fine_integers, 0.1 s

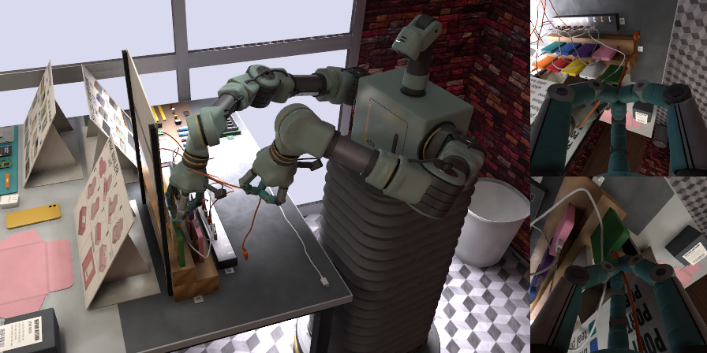R 700 -30 256, 30 -2 -95, 95 -2 30, 0, tips 0 -4 146, 7 3 147, -9 4 147. L 566 126 387, 10 -43 -90, -25 86 -44, 0, tips 0 7 134, 7 -4 134, -7 -4 134. Base. Camera 1034 944 1116, -41 -70 -59, -87 49 3
69958,-2952,25627,20738,20299,3014,0,0,-431,14609,739,262,14652,-920,408,14681,56648,12571,38673,-4161,29927,-6971,0,0,726,13363,688,-371,13356,-655,-360,13350,0,0,0

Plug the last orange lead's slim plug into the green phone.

69957,-2955,25631,20741,20299,3015,0,0,222,14240,-334,-221,14013,132,-123,14095,56644,12576,38676,-4160,29927,-6969,0,0,74,12864,-123,125,12745,226,72,12752,3,14,3
